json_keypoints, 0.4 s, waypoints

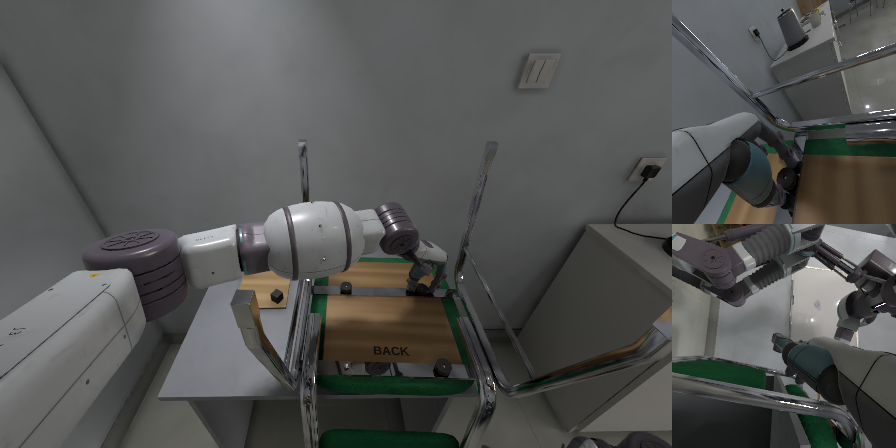R 441 -319 696, 62 69 -37, -61 72 33, 0, tips 83 118 98, 33 101 130, 7 105 137. L 737 -226 837, 0 -1 -100, -55 84 0, 7, tips 4 -39 154, 40 -77 155, 9 -56 87. Base. Head 0 35. Camera 227 0 1400, 81 0 -58, 0 -100 0
{"right": {"points": [366.8, -402.6, 740.6, 447.0, -326.5, 692.8, 434.8, -312.1, 699.5], "thumb": [82.9, 118.0, 98.3], "index": [33.1, 101.1, 129.5], "middle": [7.2, 105.0, 137.1]}, "left": {"points": [736.7, -225.4, 957.1, 729.3, -214.9, 837.0, 743.8, -237.2, 837.1], "thumb": [4.1, -39.2, 153.5], "index": [40.1, -76.7, 154.5], "middle": [8.8, -55.7, 87.5]}, "base": [0.0, 0.0, 0.000], "head": [0.001, 0.619]}

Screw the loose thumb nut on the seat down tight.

{"right": {"points": [366.7, -402.6, 740.7, 446.9, -326.5, 693.0, 434.7, -312.1, 699.6], "thumb": [83.7, 118.0, 98.6], "index": [33.5, 101.2, 129.9], "middle": [7.2, 105.2, 137.1]}, "left": {"points": [736.5, -225.4, 957.3, 728.5, -214.0, 837.2, 744.2, -238.2, 837.4], "thumb": [22.6, -39.5, 151.6], "index": [24.7, -74.7, 152.6], "middle": [8.8, -55.7, 86.7]}}
